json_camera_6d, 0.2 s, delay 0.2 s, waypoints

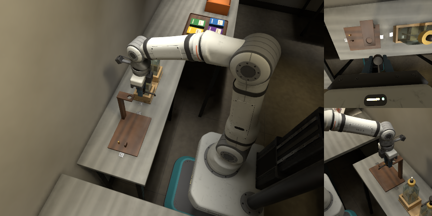R -86 -75 893, -5 56 83, 28 -79 54, 29. Camera 948, 5 -55 -83
{"arm": {"position": [-0.086, -0.075, 0.893], "rotation": [-0.959, -0.257, 0.117, 0.278, -0.791, 0.545], "gripper": 0.029}}

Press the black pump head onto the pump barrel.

{"arm": {"position": [-0.082, -0.172, 0.922], "rotation": [-0.963, -0.245, 0.109, 0.264, -0.798, 0.541], "gripper": 0.020}}
